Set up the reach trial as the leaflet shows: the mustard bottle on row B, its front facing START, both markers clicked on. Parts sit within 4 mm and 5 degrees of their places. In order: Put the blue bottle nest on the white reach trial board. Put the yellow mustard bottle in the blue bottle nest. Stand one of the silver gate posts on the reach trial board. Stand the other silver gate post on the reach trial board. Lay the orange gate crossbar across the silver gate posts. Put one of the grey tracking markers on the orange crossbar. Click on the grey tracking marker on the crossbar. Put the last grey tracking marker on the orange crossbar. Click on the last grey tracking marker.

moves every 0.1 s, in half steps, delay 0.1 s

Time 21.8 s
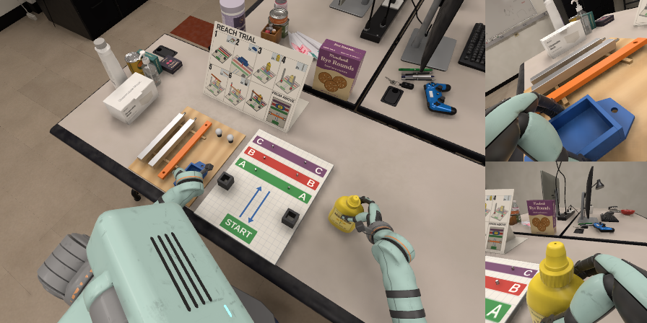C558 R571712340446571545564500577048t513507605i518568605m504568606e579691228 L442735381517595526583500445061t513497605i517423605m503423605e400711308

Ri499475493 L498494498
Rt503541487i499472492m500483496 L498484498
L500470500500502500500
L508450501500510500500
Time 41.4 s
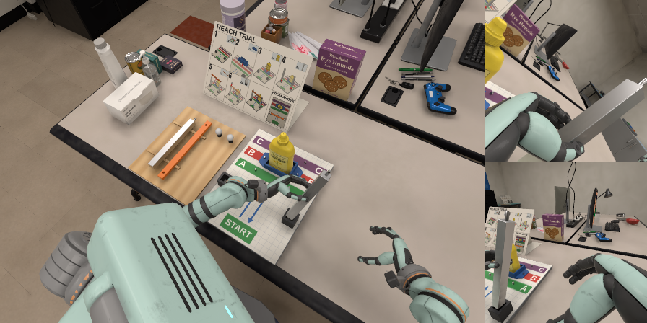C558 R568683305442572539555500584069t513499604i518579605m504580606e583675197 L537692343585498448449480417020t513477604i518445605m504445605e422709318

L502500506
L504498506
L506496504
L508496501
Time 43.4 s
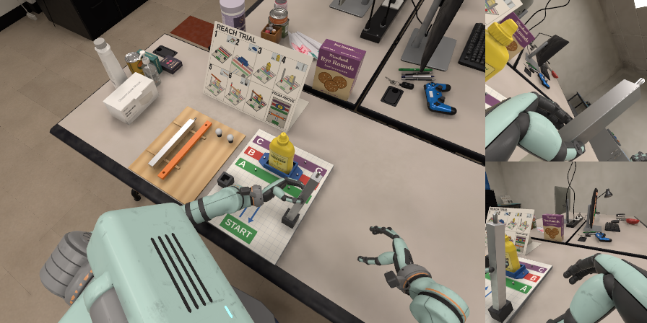C558 R568683305442572539555500584069t513499604i518579605m504580606e583675197 L534694343584486448446492416020t514478604i518445605m504445605e416707321

L488502497502500494500e506516468
L488502499502500494500e510518461
L488502497501500492500e510516461
L488504497501500492500e510514467
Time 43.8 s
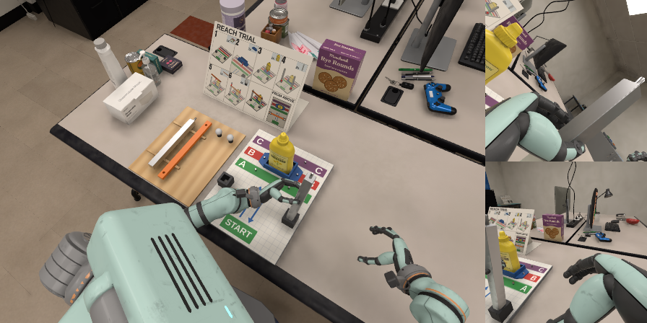C558 R568683305442572539555500584069t513499604i518579605m504580606e583675197 L531695343583482448446495416020t514478604i518445605m504445605e416710315

L488502497502500494500e510512471
L488502497502500494500
L488502495502500494500
L490504497500500494500
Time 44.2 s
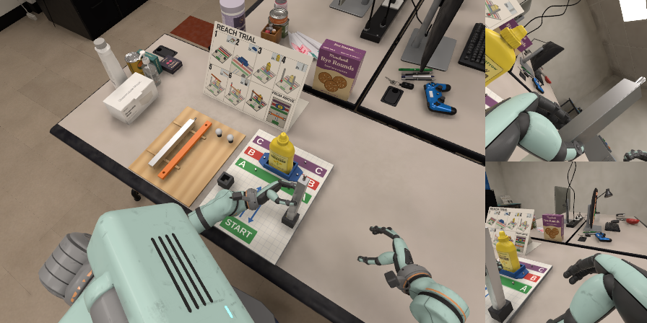C558 R568683305442572538555500584069t513499604i518579605m504580606e583675197 L529696342582479447446499416020t514478604i518445605m504445605e418713308

L492506498500500494500
L492506498
L492506498500500498500
L494506498500500498500
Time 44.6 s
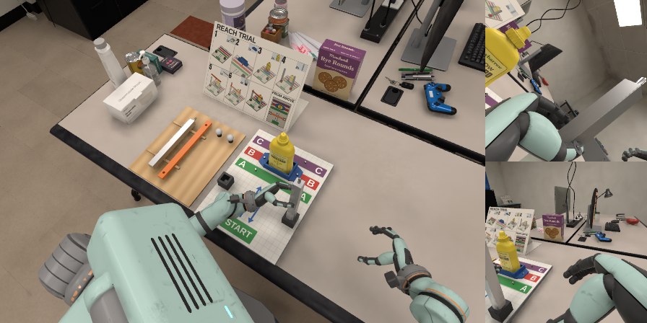C558 R568683305442572539555500584069t513499604i518579605m504580606e583675197 L528698341581476447446502416020t513478604i518445605m504445605e420714304

L498506498
L498508498
L498508500
L498508500
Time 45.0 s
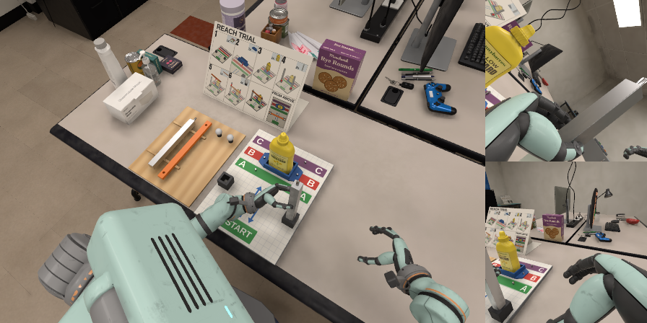C558 R568683305442572539555500584069t513499604i518579605m504580606e583675197 L527700341581475447446502416020t513478604i518445605m504445605e421715302

L498504500
L498502500
hold
hold
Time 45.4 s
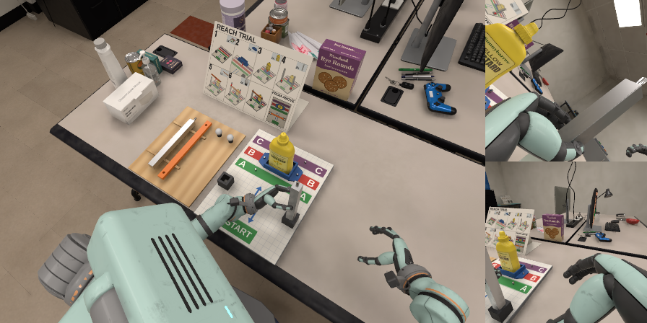C558 R568683305442572539555500584069t513499604i518579605m504580606e583675197 L527702341581475447446502416020t513478604i518445605m504445605e421715301

Lt500490498i500506499m500504499
Lt500498500i500501500m500501500
Lt500501500i500499500m500499500
Lt500501500i500499500m500499500
Lt500502500i500498500m500498500
Lt500502500i500497500m500497500
Lt499506500i500493500m500493500
Lt499506500m500493500
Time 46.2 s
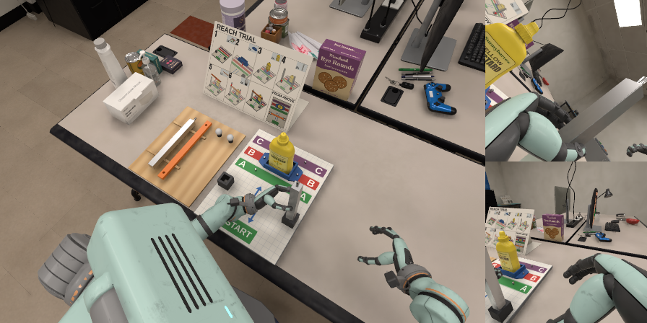C558 R568683305442572539555500584069t513499604i518579605m504580606e583675197 L527702341581475447446502416026t514480605i518442605m504442606e421715301

Li500495500
hold
hold
hold
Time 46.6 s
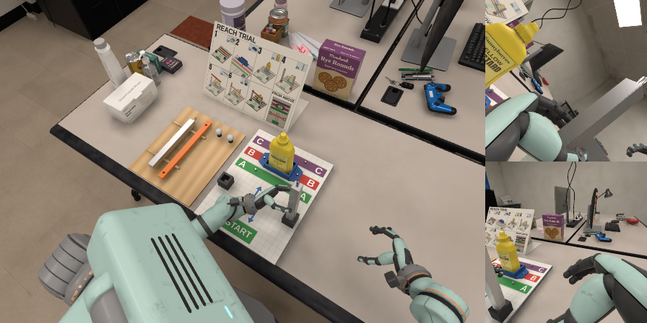C558 R568683305442572539555500584069t513499604i518579605m504580606e583675197 L527702341581475447446502416038t513486605i518435605m503435606e421715301

L492498501
L479498511
L465494522
L450482531502500502500
